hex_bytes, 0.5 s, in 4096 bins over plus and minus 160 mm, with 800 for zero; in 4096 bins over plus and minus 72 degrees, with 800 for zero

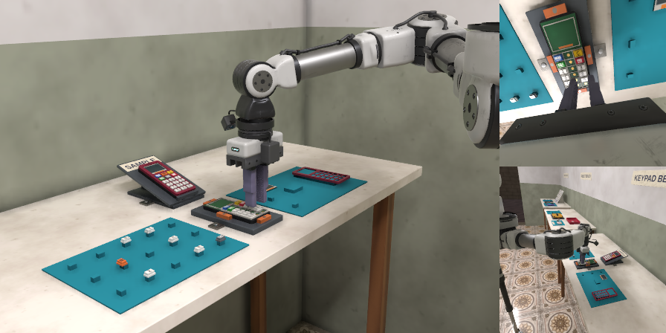R 7 340 927, 0 100 0, 64 0 77, 20. Base. Camera 386, 0 29 96, 100 1 0

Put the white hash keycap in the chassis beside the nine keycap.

8EA3DF70A800800800D0A800800800
